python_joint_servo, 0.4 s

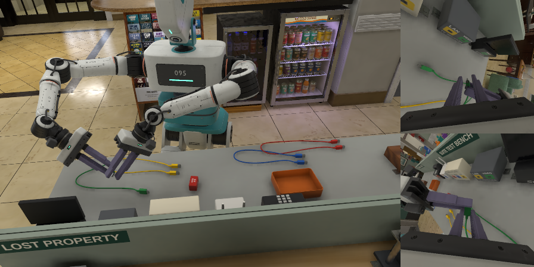R joints 107 52 -121 81 -24 62 -21, 523 -177 103, 0 77 -64, 41 -58 -70, 19. L joints 105 8 -110 88 82 -35 -46, 542 -156 101, 39 -56 -73, 53 -51 68, 28. Torso joints 269. Base. Camera 1158 304 762, -79 -18 -59, -19 98 -5
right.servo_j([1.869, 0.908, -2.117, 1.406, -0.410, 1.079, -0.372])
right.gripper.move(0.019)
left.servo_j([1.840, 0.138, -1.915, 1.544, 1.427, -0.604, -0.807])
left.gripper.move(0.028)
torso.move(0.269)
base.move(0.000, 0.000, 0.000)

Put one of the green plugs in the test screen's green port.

right.servo_j([1.870, 0.909, -2.117, 1.407, -0.411, 1.079, -0.371])
right.gripper.move(0.000)
left.servo_j([1.877, 0.191, -1.903, 1.623, 1.434, -0.630, -0.790])
